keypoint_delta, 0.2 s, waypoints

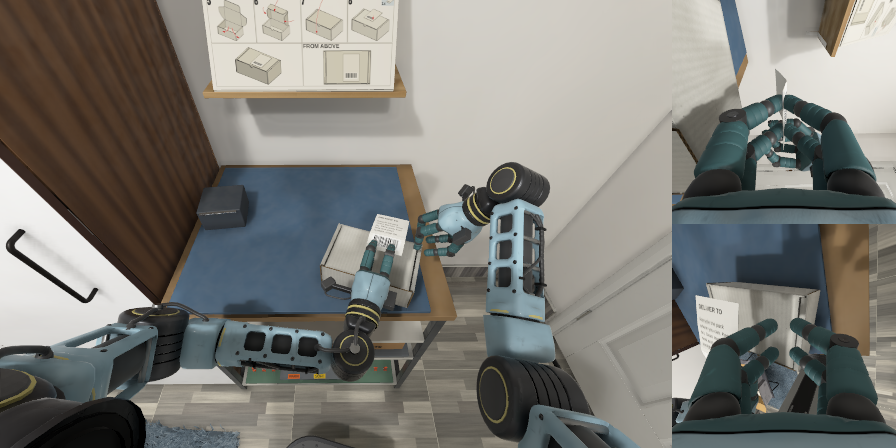R 198 498 392, -43 88 18, 85 47 -24, 12, tips 18 -14 131, 19 14 131, -19 14 131, -19 -14 131. L 95 474 355, 32 -3 95, -1 -100 -3, 0, tips 19 5 130, 19 -5 130, -19 -4 131, -19 5 130. Base. Head 14 48. Camera 647, 0 74 67, 100 0 0

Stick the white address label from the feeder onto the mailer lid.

R498498503506503498498498498t500500500i500500500r500500500 L497500500501500500502500500t500474483i500537468m500539465r500462467 B500500500
